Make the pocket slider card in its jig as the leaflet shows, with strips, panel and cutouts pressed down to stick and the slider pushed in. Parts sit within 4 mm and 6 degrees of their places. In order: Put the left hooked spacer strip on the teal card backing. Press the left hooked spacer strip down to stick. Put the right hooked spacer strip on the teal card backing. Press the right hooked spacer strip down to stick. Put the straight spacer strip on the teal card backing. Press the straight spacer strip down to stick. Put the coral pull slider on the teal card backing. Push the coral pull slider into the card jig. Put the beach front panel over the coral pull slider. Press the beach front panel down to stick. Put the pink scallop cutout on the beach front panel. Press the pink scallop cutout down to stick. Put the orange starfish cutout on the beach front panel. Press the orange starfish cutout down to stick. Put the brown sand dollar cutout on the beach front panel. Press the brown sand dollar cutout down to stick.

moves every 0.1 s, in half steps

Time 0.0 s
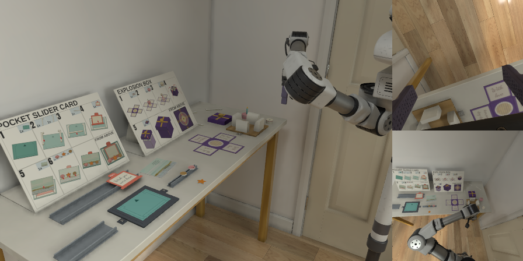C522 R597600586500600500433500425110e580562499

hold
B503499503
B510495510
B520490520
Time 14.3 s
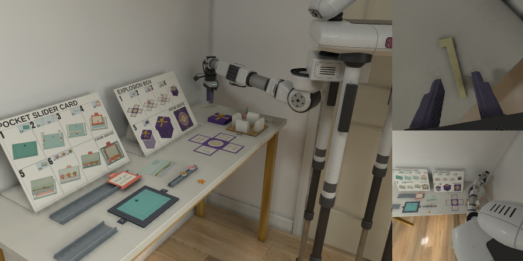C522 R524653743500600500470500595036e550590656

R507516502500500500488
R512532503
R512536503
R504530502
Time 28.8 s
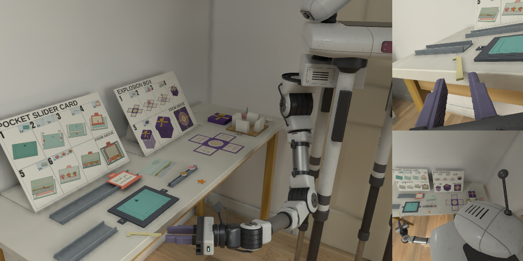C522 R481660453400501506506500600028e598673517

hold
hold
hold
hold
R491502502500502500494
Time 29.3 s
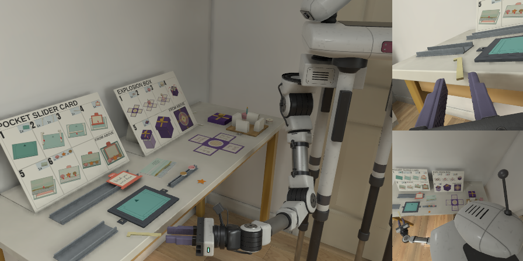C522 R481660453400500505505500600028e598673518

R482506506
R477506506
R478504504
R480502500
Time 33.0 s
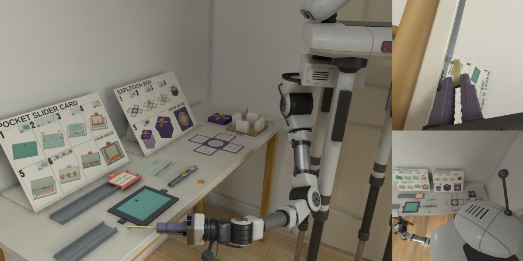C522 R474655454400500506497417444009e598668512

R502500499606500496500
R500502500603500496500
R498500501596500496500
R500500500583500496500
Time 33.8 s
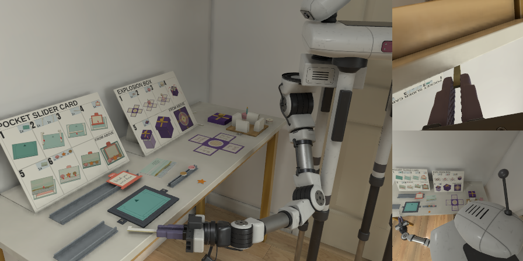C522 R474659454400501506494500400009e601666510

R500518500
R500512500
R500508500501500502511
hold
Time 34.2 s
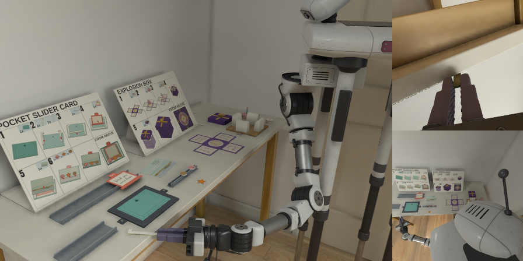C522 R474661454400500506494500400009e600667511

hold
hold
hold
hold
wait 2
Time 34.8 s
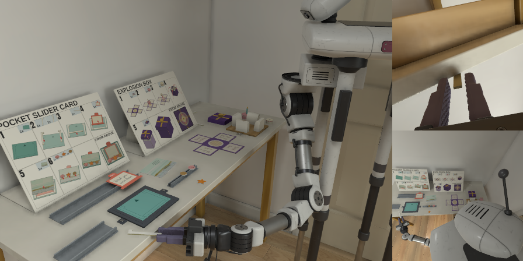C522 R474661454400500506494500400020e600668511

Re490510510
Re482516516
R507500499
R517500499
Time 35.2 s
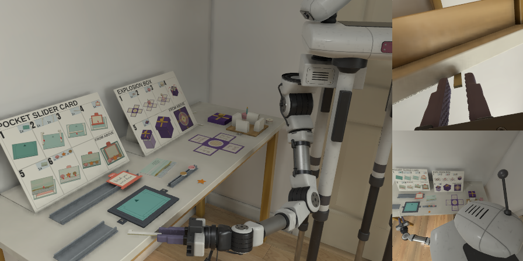C522 R475661454400500506494500400020e598670513

R529498498
R531498501499500498516
R524498499473498501500
R512498499431500503500
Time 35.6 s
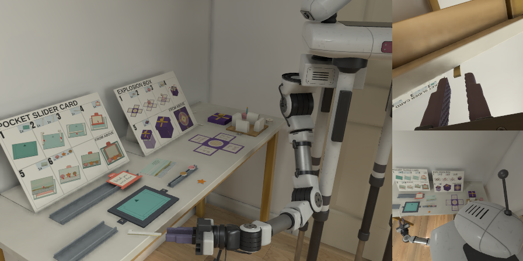C522 R481661454400500505495486401020e602671515

R502500499402500505500
R500500500394500504500
R500500500394498504500
R498500501394500504500
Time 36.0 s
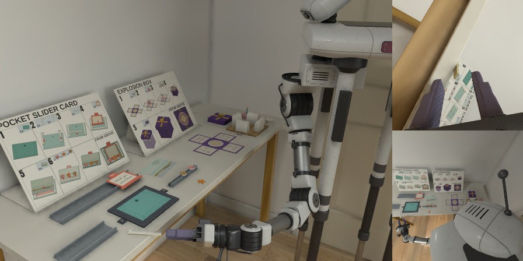C522 R481661454400500505496420440036e600672517

R498500501395500506500
R500500500395500506500
R500500500394498504500
R500500500394498504500
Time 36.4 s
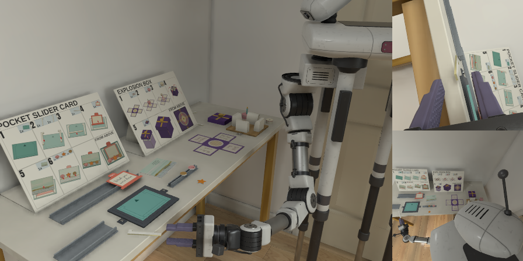C522 R481661454400500505500401513036e598673518

R502500499395500506500
R500500500394500504500
R500500500394500504500
R500500500394500504500
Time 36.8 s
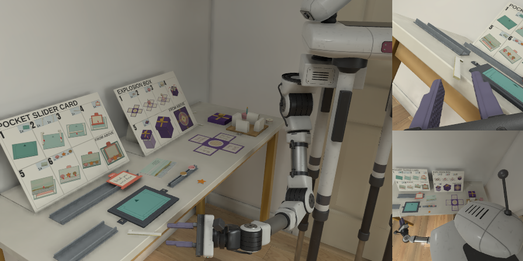C522 R481661454400500506504439579036e597674519

R499500498395500506500
R500500500395500506500
R498496501421500493500e507494492
R500488500462500477500
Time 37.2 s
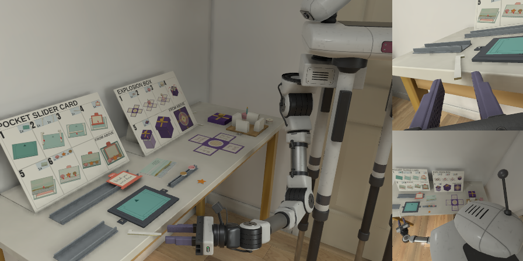C522 R481660454400506505505499600036e596674519

R502482499489500466500
R500482500498500461500
R497482500500500462500
R497482500500500462500
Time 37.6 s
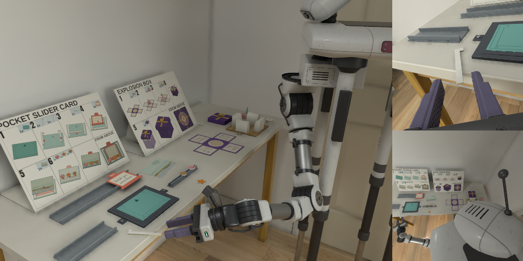C522 R481656453406533505505500600036e600667510

R494484502498500461500
R491486502498500461500
R488486501499500463500
R486490501500500462500
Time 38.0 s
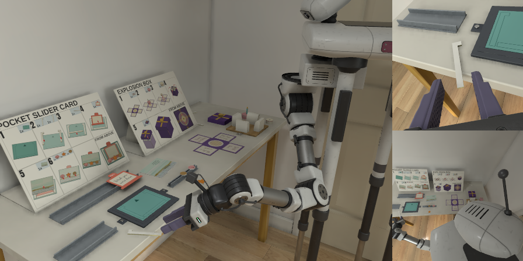C522 R479653453419558504505500600036e598655498

R484494500499500460500
R483496501498502461500
R483496501498500461500
R481498502498500461500
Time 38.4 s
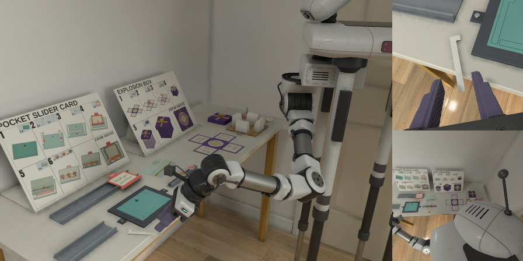C522 R475652453439579504506500600036e590639489

R480500500499500463500
R482502499499500463500
R483502501498500461500
R481500502498500461500
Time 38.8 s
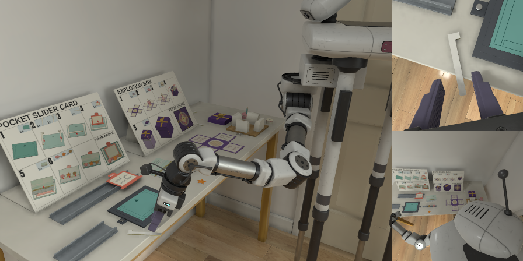C522 R471653453463593503506500600036e576625485

R480500500498500461500
R482500499496500462500
R482500499496500462500
R482500499499500463500
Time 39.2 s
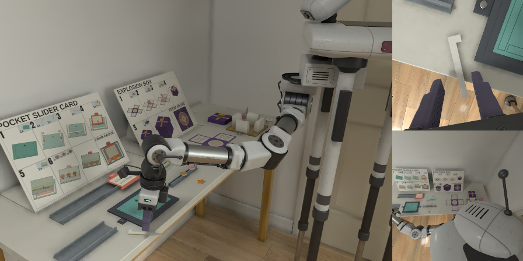C522 R468653453491600501506500600036e557611489

R486498501499500473500
R494498502497500487500
hold
hold
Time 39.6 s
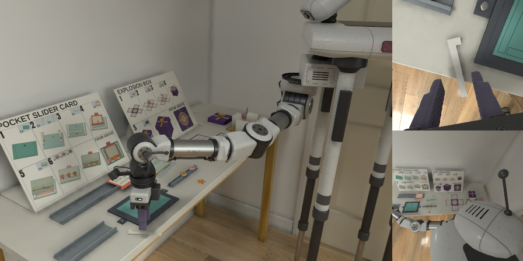C522 R466652454500600500506500600036e546604495

R499506498500500500481
R498520501
R497536502
R498540501
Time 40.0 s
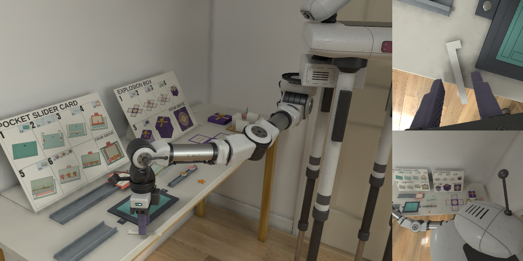C522 R466657454501600500506500600028e546606495

R498534501
R498522501
R500510500
hold
R500502500500500500490
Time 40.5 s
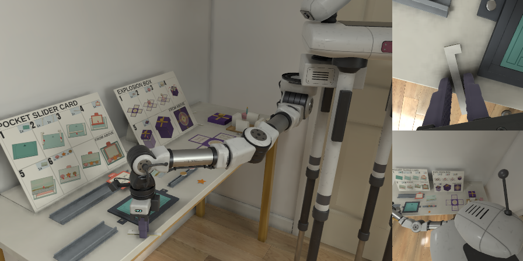C522 R466661454500600500506500600017e546609495

hold
hold
hold
hold
hold
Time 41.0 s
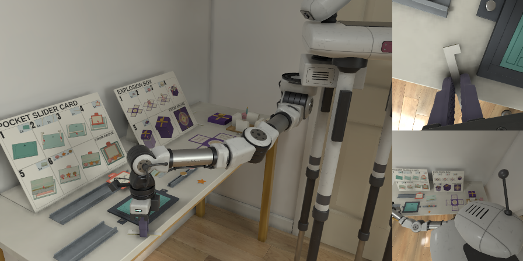C522 R466661454500600500506500600009e546609495

hold
R502502499500500500497
hold
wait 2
R500488500500502500500
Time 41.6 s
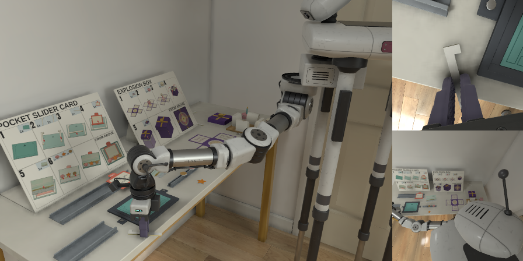C522 R466661454501600500506500600009e546609495

R498470501500506500500
R493450508498514501500
R488440520498524501500
R478448537500530500500
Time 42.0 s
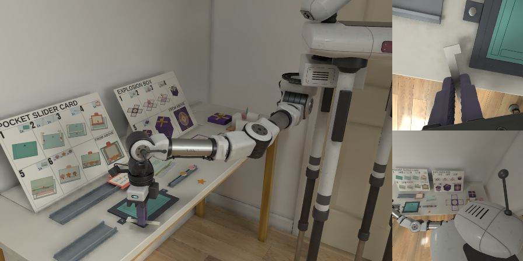C522 R464651457500600499519501598009e546604495

R468462556502532499500
R461484564500532500500
R461498566500532500500
R464516561500530500500
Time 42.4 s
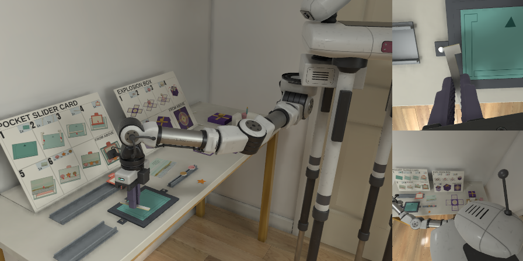C522 R456648470500600500542500591009e542603498

R468528553500528500500
R479536534502522499500
R490534516502516499500
R498522504501508502500
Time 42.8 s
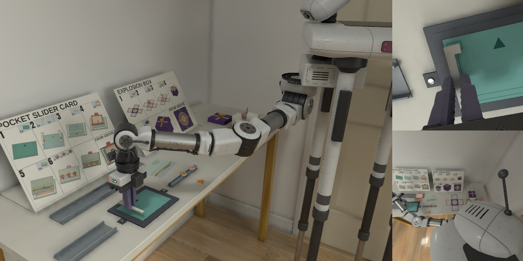C522 R452655477501600500555500584009e539606500

hold
hold
hold
R498510501
R498518501
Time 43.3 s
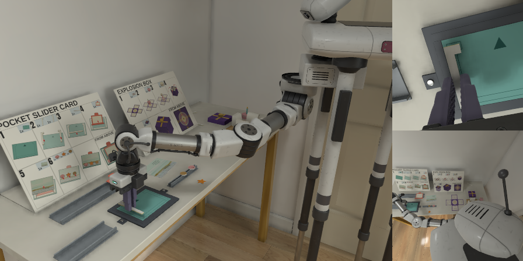C522 R453656477500600500555500584009e540607500

R501518502
R500514500
R500510500
R500506500500500500509
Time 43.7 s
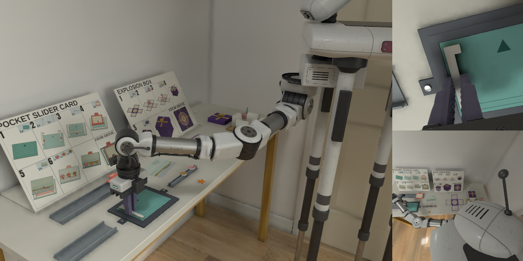C522 R453659477500600500555500584009e540609500

hold
hold
hold
hold
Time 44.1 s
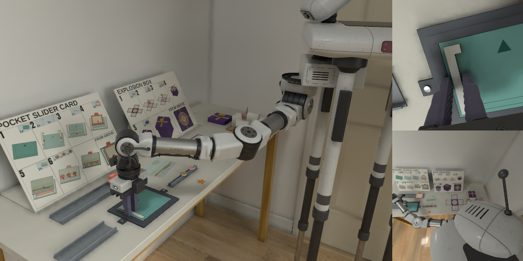C522 R453659477500600500555500584018e540609500

hold
hold
R500492500
R500486500500500500482
R500488500
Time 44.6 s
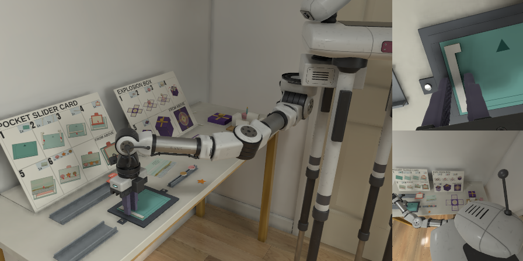C522 R453658477500600500555500584018e540608500

hold
hold
hold
hold
hold
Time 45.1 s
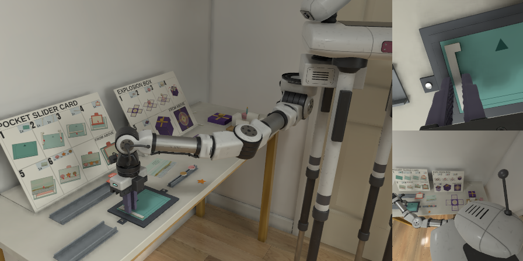C522 R453657477500600500555500584005e540608500

hold
hold
R500502500
R500506500
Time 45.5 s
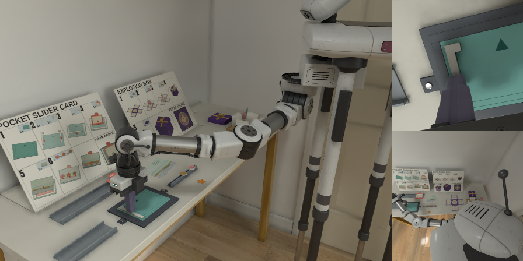C522 R453657477500600500555500584000e540608500

R500510500
R500512500
hold
hold
R500506500
hold
hold
R500508500
R500510500
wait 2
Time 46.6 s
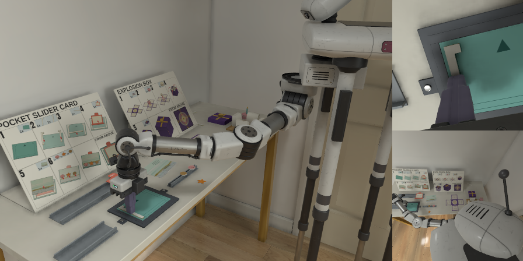C522 R453659477500600500555500584000e540608500

hold
R500502500
R500492500e498502501
R500464503500506500500
R503434510500514500536
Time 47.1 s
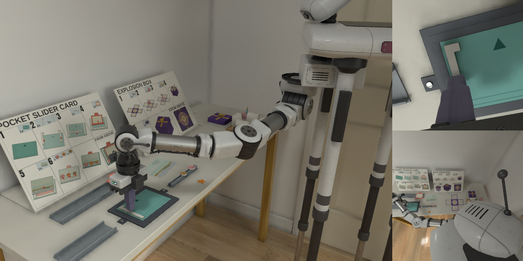C522 R453654477500600500557500582000e540608500

R511422534499520498500
R520430561500524500500
R525454584500526500500e539488472
R532478599500528500500e539478469
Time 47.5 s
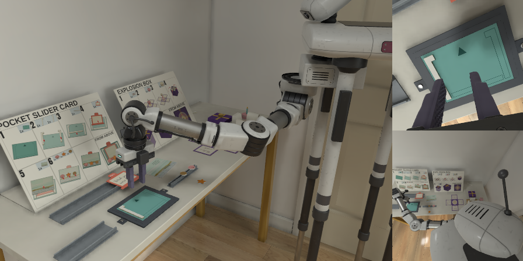C522 R457641491499600500571501570036e545603496

R534496605500528497500e536470474
R534502608502528499500e528468481
R534502608502528499500
R534502608502528499500
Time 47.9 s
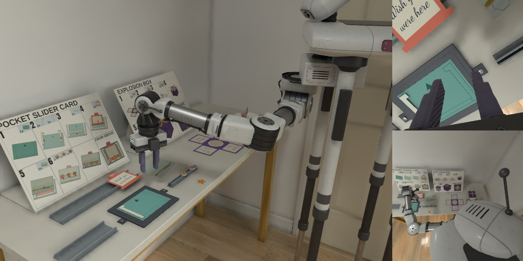C522 R464640514499600499584501554036e551598491

R533504607502526499500
R531502608502526499500
R531500608502528499500
R533502607502528499500
